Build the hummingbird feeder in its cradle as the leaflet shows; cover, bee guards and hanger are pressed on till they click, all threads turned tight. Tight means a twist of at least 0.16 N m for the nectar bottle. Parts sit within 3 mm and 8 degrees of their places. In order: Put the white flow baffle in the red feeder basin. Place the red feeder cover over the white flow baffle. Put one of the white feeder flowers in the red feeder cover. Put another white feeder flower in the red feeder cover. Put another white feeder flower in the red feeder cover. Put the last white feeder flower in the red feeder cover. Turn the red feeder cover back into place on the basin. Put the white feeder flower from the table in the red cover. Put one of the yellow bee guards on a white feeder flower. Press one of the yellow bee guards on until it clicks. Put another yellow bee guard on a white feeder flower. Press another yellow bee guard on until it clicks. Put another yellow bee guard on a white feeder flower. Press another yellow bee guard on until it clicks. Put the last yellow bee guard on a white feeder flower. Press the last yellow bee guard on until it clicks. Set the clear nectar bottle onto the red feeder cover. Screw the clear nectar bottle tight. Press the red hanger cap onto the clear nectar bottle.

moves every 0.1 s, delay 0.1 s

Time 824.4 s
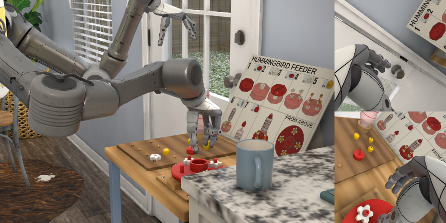C514 R517604569500600499566501575050t513517634i526584635m507584636r489544571e441557486 L506549697512595530403518482104t509510633i525388635m506387635r489387631e436580677

R457505542500532500500
R458508542500532500500
R461512539499532500500
R466518533499532500500
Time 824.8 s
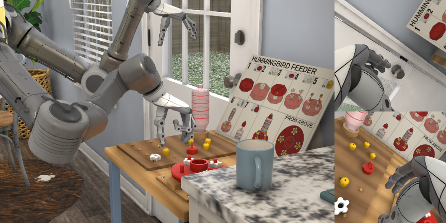C514 R499606585500600501593500537050t513517634i526584635m507584636r489544571e440574495 L506549697512595530403518482104t509510633i525388635m506387635r489387631e436580677

R474521525499529500500
R484520515499523500500
R492515507498515500500
R497508502498507501500
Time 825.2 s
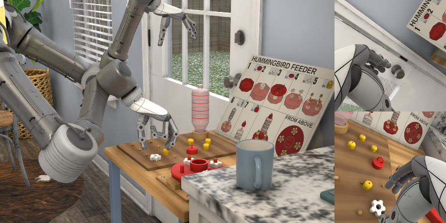C514 R488614595501600502600499497050t513517634i526584635m507584636r489544571e440591514 L506549697512595530403518482104t509510633i525388635m506387635r489387631e436580677

R498502501499502501500
hold
hold
R499506500t501504500i500497500m500496500
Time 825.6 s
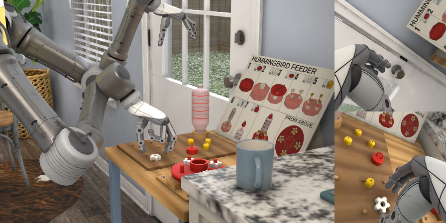C514 R487616595500600500600500490050t513517634i526584635m507584636r489544571e440593517 L506549697512595530403518482104t509510633i525388635m506387635r489387631e436580677

R499512500t501506500i500495500m500494500
R499512500i500495500
R499507501t501505500i500495500m500494500
R499504501t501505500i500495500m500494500
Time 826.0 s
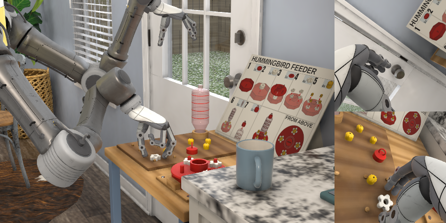C514 R487620595500600500600500490040t514522634i526580635m507578636r489544571e438595516 L506549697512595530403518482104t509510633i525388635m506387635r489387631e436580677

Rt501505500i500495500m500494500
Rt501505500i500495500m500494500
Rt501505500i500495500m500494500
R499500500t501506500i500495500m500497500
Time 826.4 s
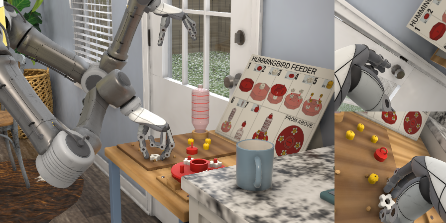C514 R487621596500600500600500491030t515526635i526574635m507572636r489544571e438595516 L506549697512595530403518482104t509510633i525388635m506387635r489387631e436580677

Rt500501499i500495500m500500499
Rt501504499i500499500m500497499
Rt501508498i499498499m500495498r500500499
R499499500t501513497i499496498m499493498r500500497
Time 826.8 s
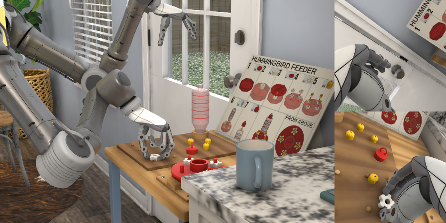C514 R487621596500600500600500491027t515527635i526570636m507571636r489544571e438595516 L506549697512595530403518482104t509510633i525388635m506387635r489387631e436580677

R499492500500501500500t501515497i499495499m499493498
R500484498500502500500t501514497i499495499r500500497
R503475489500506500500t501513497i499494499r500500497e510491499
R507469478500509500500t501512497r500500497
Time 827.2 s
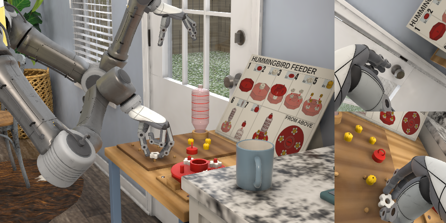C514 R487618595500600500599500489025t515529634i526571636m506570636r489544568e439594517 L506549697512595530403518482104t509510633i525388635m506387635r489387631e436580677

R511472465499511500500t501512497r500500497
R514480456499512500500t501512497r500501497
R516487451500512500500t501512497r500501497e492487473
R516491450500512500500t500512497i499494498r500501497e490486472
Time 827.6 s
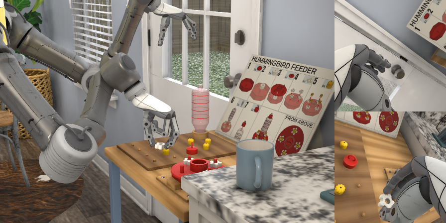C514 R492608582500600500597500474025t515529634i526571636m506570636r489544564e440590511 L506549697512595530403518482104t509510633i525388635m506387635r489387631e436580677

R516494450499512500500t500512497r500501498
R516496451499512499500t500513497
R514497455499511499500t500513497r500502499
R512498462499511499500t500513497
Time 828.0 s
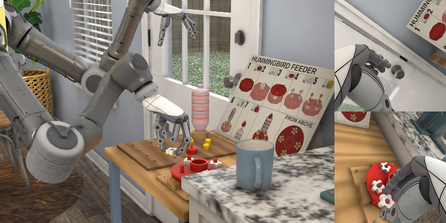C514 R500605561499600501591501458025t515529634i525570635m506570636r489545561e435585499 L506549697512595530403518482104t509510633i525388635m506387635r489387631e436580677

R508499473499509500500t500513497e497494492
R505499483499507500500t500513497e500495495
R502498492t500513497
Rt500513497
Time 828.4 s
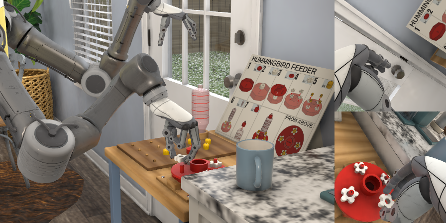C514 R505605549499600500585501447025t515529634i525570635m506570636r489547560e432583495 L506549697512595530403518482104t509510633i525388635m506387635r489387631e436580677

Rt500513497
Rt500513497
R499500501t499513497
R499504501t499513497
R499508501500501499500t499513497
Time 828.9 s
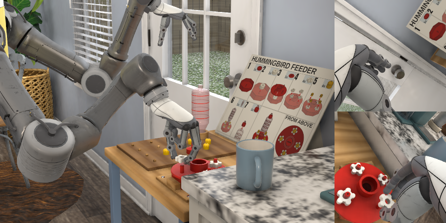C514 R505605548500600500584500446025t515529634i525570635m506570636r489547560e432582494 L506549697512595530403518482104t509510633i525388635m506387635r489387631e436580677

R499509501t499513497
R499508501t499513497
R499508501t499513497
R499508501t499512497
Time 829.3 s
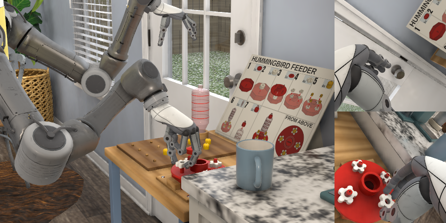C514 R505609548500600500584500445025t515529634i525570635m506570636r489547560e431584495 L506549697512595530403518482104t509510633i525388635m506387635r489387631e436580677

R499508501t499512497
R498507501t499513497
R498504501t499513497
Rt498513497
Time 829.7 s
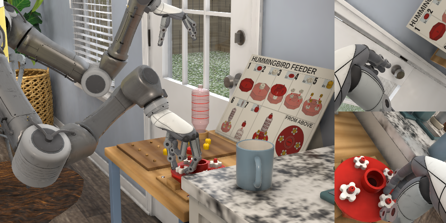C514 R505613548500600500584500445025t515529634i525570635m506570636r489547560e430585495 L506549697512595530403518482104t509510633i525388635m506387635r489387631e436580677

Rt498513497
Rt498512497
Rt499509498i500496499m500495498
R499499500t499503500i500499500m500498500
Rt500499500i500501500m500501500
hold
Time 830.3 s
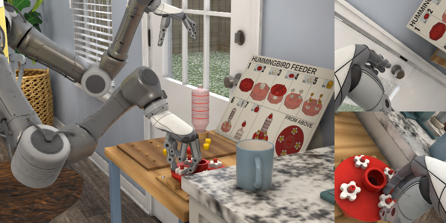C514 R505613548500600500584500445026t515528635i526571635m506570636r489547560e429586495 L506549697512595530403518482104t509510633i525388635m506387635r489387631e436580677

R499499501i500501500m500501500
Rt500499500i500501500m500501500
Rt500497500i500503500m500504500
R499498501t499496500i500505500m500508500r500499503
R499496501i500504500r500497506
R499489501t500499500m500503500r500497507
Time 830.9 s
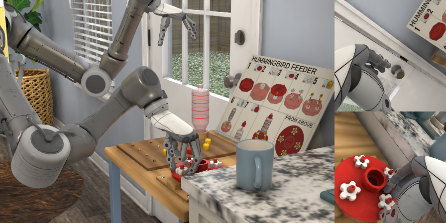C514 R505613548500600500584500445034t514525634i526574635m506575636r489547561e430586495 L506549697512595530403518482104t509510633i525388635m506387635r489387631e436580677

R500483503500498500500t500501500r500498507
R504481515500491500500m500498500
R509482530500483500500r500500503
R513487544500478500500e524490513
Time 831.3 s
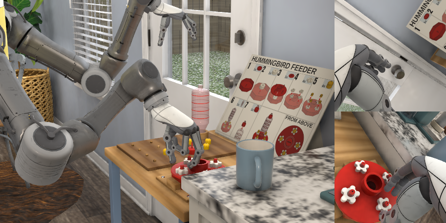C514 R506608550500600500586500450037t514524634i525577635m506578636r489543569e432584495 L506549697512595530403518482104t509510633i525388635m506387635r489387631e436580677

R516496556501475501500r500500501e526493519
R520507566502473502500i508499501e525498524
R501506499500503501500i510501502m501501499 B500500500
R495509469i507510504m501503501
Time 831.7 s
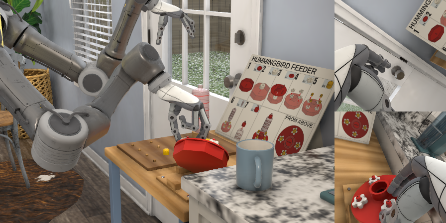C514 R511598566504600498597495477031t514524634i521568632m506575634r489543571e443579502 L505548696513594530403519483104t509510633i525388635m506387635r489387631e435580676

Ri505514504m501506502
Ri504515503
Ri504517503m501501501
R499502502i504517503 L499500503
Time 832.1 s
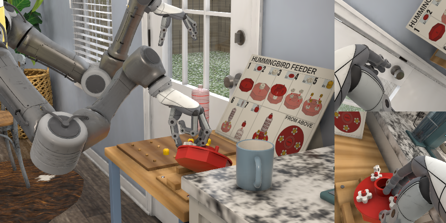C514 R510600558504600497593495465034t514524635i526570634m507580636r489543571e439579498 L507549696513595530403518483104t509510633i525388635m506387635r489387631e436580676

R499501502i503516502m500497499
R499501500i503517502m500496499
R499501499i502517501m500494498
R498500500i502517501m500492498
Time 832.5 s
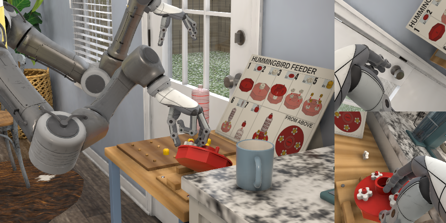C514 R509599558503600497594496465038t514524634i527574635m508583637r489543571e438579497 L507549696512595530403518483104t509510633i525388635m506387635r489387631e436580676

R498500500i501517501m499491498
Rm499490497
R499500500
Rt500500499m499488496
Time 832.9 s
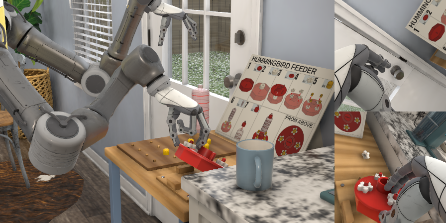C514 R509599558503600498594496465041t514524635i526579636m508583637r489543571e438579497 L507549696512595530403518483104t509510633i525388635m506387635r489387631e436580676

Ri502512501m499487496
R499500499501497501500m499487496
R499499498502494501500t500503500i499498500m499498499
R498499495504491501500t500507499i498490499m500504501r500500498
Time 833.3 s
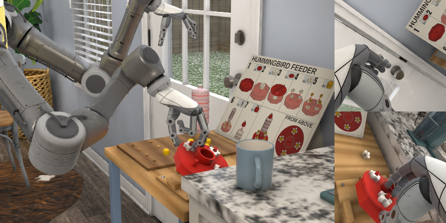C514 R509599558502600498594497466039t514524634i527587636m507571633r489543571e438579497 L507549696512595530403518483104t509510633i525388635m506387635r489387631e436580676

R498500494506488500500t501511498i498487498m500503501r500500497
R497502493508487499500t500507499i499492499m500501501r500500497
R496503493508487497500t499494501i500499500m500503501r500500502
R494503494508490494500i500503501
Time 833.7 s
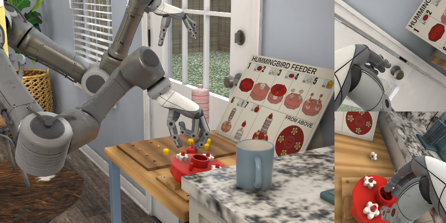C514 R509600555501600506598500482026t516533632i525575635m507575634r489544568e431577489 L507549696512595530403518483104t509510633i525388635m506387635r489387631e436580676

R493504495507493493500
R495503497504497495500i500501500
hold
R499500501
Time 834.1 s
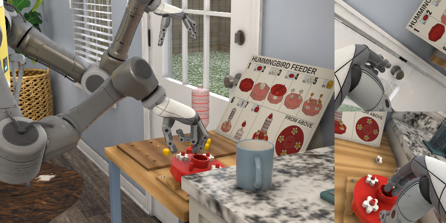C514 R507602553507599515600494492037t514524634i525578636m506578635r489544571e421578483 L506549696512595530403518483104t509510633i525388635m506387635r489387631e436580676

hold
R499499501500499500500t500499500i500502500m500501500
R504498500499495503500t499495500i500505500m500505500
R510498500498490506500t499493500i500507500m500507500
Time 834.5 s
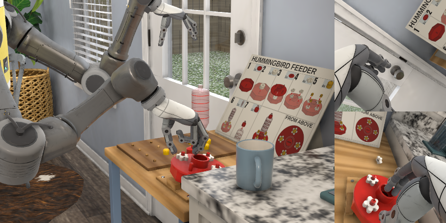C514 R507602553507599516600494492038t514524634i525578636m507578635r489544571e421579483 L507549696512595530403518483104t509510633i525388635m506387635r489387631e436580676

R517499500497486508500i500506500
R521500499496484509500
R520501500496484509500
R517503500497485509500
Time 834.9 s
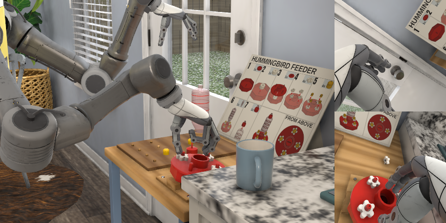C514 R513603553494599511599505511051t513517634i525585636m507585635r489544571e429571483 L507549696512595530403518483104t509510633i525388635m506387635r489387631e436580676

R509504501498489506500
R502505501499494503500
R498507501
R497509501
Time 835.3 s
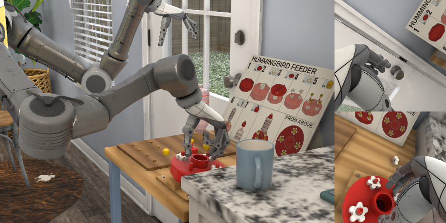C514 R518605553483598505595515527052t513517634i525585636m507585635r489544571e435567486 L507549696512595530403518483104t509510633i525388635m506387635r489387631e436580676

R497509501
R497506501
R498503501
hold
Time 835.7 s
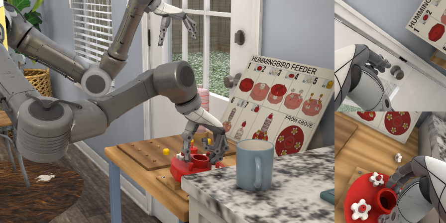C514 R517609553483598505595515527052t513517634i525585636m507585635r489544571e434569486 L507549696512595530403518483104t509510633i525388635m506387635r489387631e436580676

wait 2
Rt501504500i500497500m500497500
Rt501506500i500495500m500495500
Ri500495500
Rt501504500i500495500m500495500
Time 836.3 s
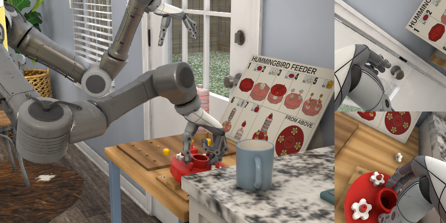C514 R517609553483598505595515527046t514520634i525583636m506582635r489544571e434569486 L507549696512595530403518483104t509510633i525388635m506387635r489387631e436580676

Rt501504500i500499500m500495500
Ri500497500m500499500
Rt501515497i499492498m500495498r500500498
Rt502525493i499487497m500490496r500500497
Rt502528492i499485497m500487496r500500497
Rt502528492i498484497m500486496r500500497
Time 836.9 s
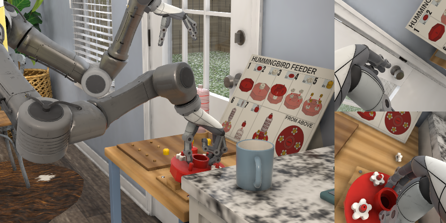C514 R517609553483598505595515527039t514524634i526580635m506579635r489544569e434569486 L507549696512595530403518483104t509510633i525388635m506387635r489387631e436580676

Rt502527492r500500497
Rt502527492r500500497
Rt502528492r500500497
Rt502528492r500501497
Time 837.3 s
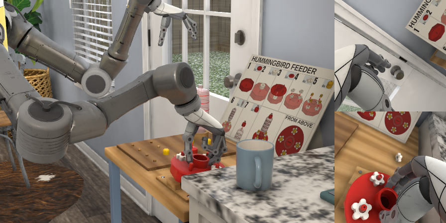C514 R517609553483598506595515527038t514524634i526579636m507578635r489544565e434569486 L507549696512595530403518483104t509510633i525388635m506387635r489387631e436580676

R498497501t502528492r500501497
R498495501499500498500t502528492r500501497
R498492501498500496500t502528492r500501498
R497490501497500493500t502528492
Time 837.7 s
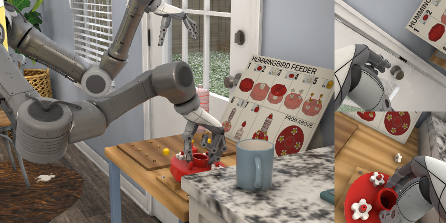C514 R517608553485599505595514526038t514524634i526579636m507578635r489545562e434569486 L507549696512595530403518483104t509510633i525388635m506387635r489387631e436580676

R497490501497497492500t502528492r500502499
R497492502497493491500t502528492
R497494501498488493500t502528492
R497497501499484495500t502528492
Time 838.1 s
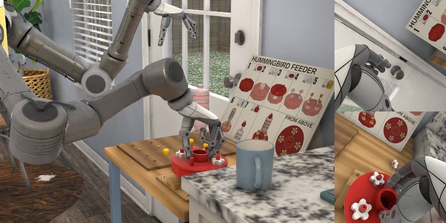C514 R516605553496600500595504532038t514524634i526579636m507578635r489547560e432569484 L507549696512595530403518483104t509510633i525388635m506387635r489387631e436580676

R499498501500481497500t502528492
R499498501500480499500t502528492
R499498501500480500500t502528492
R499498500501480500500t502528492
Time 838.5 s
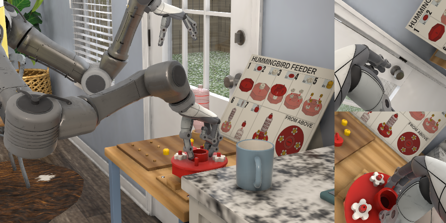C514 R516605553499600499582501557038t514524634i526579636m507578635r489547560e430565481 L507549696512595530403518483104t509510633i525388635m506387635r489387631e436580676

R499498500501480500500t502528492
R499497500500480500500t502528492
R499497501500480500500t502528492
R499497501501480500500t502528492
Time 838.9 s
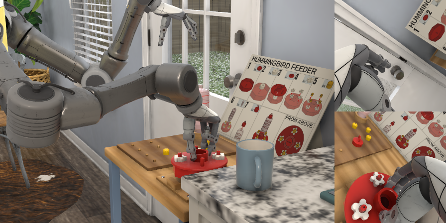C514 R516605553499600499562501578038t514524634i526579636m507578635r489547560e432559480 L507549696512595530403518483104t509510633i525388635m506387635r489387631e436580676

R499497501501481500500t502528492
R498498501500482500500t502528492
R498498501500485500500t502528492
R499498501500490501500t502528492
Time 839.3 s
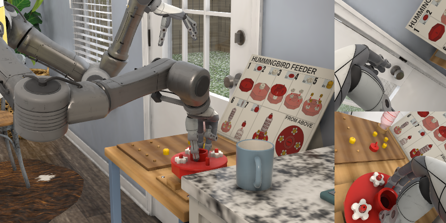C514 R516605553500600500538500592038t514524634i526579636m507578635r489547560e435556481 L507549696512595530403518483104t509510633i525388635m506387635r489387631e436580676

R499498501500494501500t502528492
Rt502528492
Rt502528492
Rt502528492
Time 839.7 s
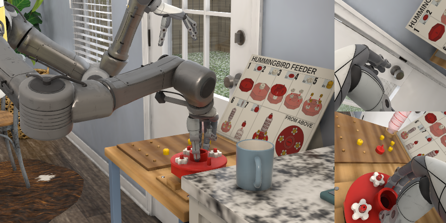C514 R516605553499600500531501595038t514524634i526579636m507578635r489547560e437556482 L507549696512595530403518483104t509510633i525388635m506387635r489387631e436580676

Rt502528492
Rt502528492
R500500500t502528492
R500501500t502528492m500487496
R500503500t502528492
R499504500t502528492
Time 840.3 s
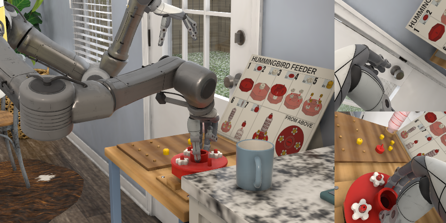C514 R517606553499600500531501595038t514524634i526579636m507578635r489547560e438557483 L507549696512595530403518483104t509510633i525388635m506387635r489387631e436580676

R499504501t502528492
R498504501t502528492
R498505501t502528492
R498505500t502528492
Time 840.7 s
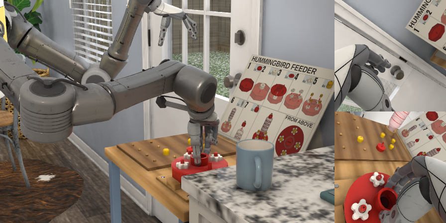C514 R517608553499600500531501595038t514524634i526579636m507578635r489547560e437558483 L507549696512595530403518483104t509510633i525388635m506387635r489387631e436580676

R499506500t502528491
R499507500t502528492
R499508500499500500500t502528492m500488497
R499507500t502529492
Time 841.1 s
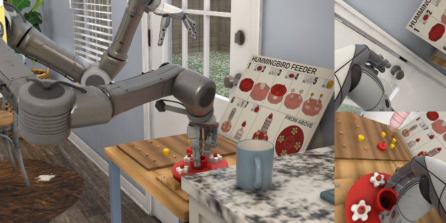C514 R517610553500600501532499595038t514523634i526578635m507577634r489547560e437559483 L506549696512595530403518483104t509510633i525388635m506387635r489387631e436580676

Rt502529491i498486497m500489498
R499506500t502529491
Rt502529491
Rt502530491
R499505500t502529491
R498502500t502529492
R497501499t502529492
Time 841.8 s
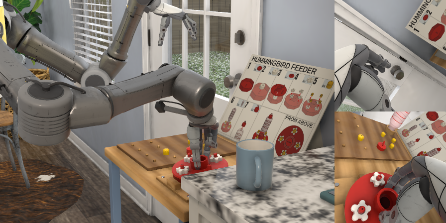C514 R517610553500600501532499595038t514523634i526578635m507577634r489547560e437559483 L506549696512595530403518483104t509510633i525388635m506387635r489387631e436580676

R495501499t502530491
R494501498t502530491
R494501498t502530491
Rt502530491
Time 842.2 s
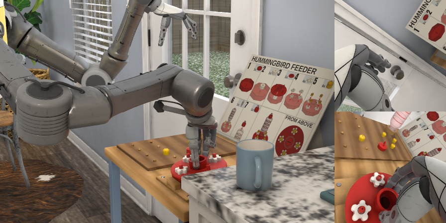C514 R516610553500600501531499595038t514523634i526578635m507578634r489547560e436559482 L507549696512595530403518483104t509510633i525388635m506387635r489387631e436580676

R497502499t502528491
R497502500t501527492i498484496m500487496
R498502500t501527492
R499502501t501527492
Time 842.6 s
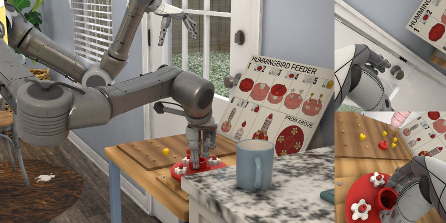C514 R516611553500600500531500595038t514525634i526580636m506579635r489547560e436559482 L507549696512595530403518483104t509510633i525388635m506387635r489387631e436580676

R500502501t501527492
R500501501t501527492
Rt501527492
R499499501t501527492
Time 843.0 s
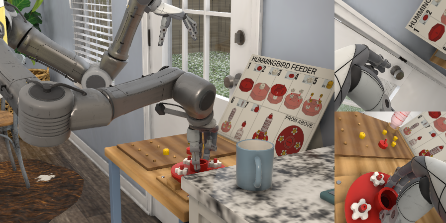C514 R516612553499600500531501595038t514525634i526580636m506579635r489547560e436560483 L507549696512595530403518483104t509510633i525388635m506387635r489387631e436580676

Rt501527492
Rt501527492
Rt500515497i499491499m500492498
Rt500501500i500499500m500499500
Rt500499500i500501500m500501500
hold
Ri500501500m500501500
Rt500500499i500501500m500501500
R499498501t499496500i500504500m500505500
R499497501t499494500i499505500m500506500r500498505
R499494501i499503500m500503500r500497507
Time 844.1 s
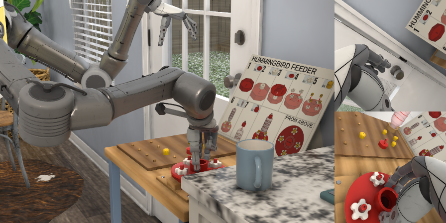C514 R516612553499600500531501595044t514522634i526583636m506582636r489547560e437560483 L507549696512595530403518483104t509510633i525388635m506387635r489387631e436580676

R498489501t500498500i500499499m500499499r500497507
R499485501r500499506
R500482501500501500500t500501500i500498500m501499500
R508482505500505500500r500500503
